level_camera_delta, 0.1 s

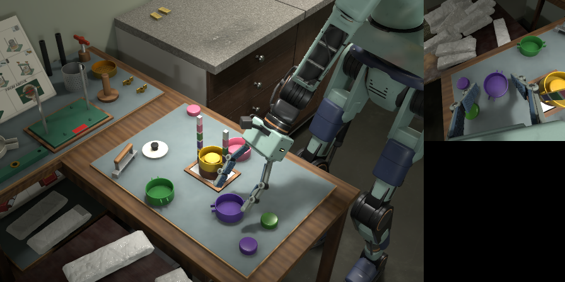R 53 882 835, -50 77 -39, -61 0 79, 89. Base. Camera 955, 0 65 76, 100 0 0

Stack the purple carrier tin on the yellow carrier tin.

R497523497 B500500500
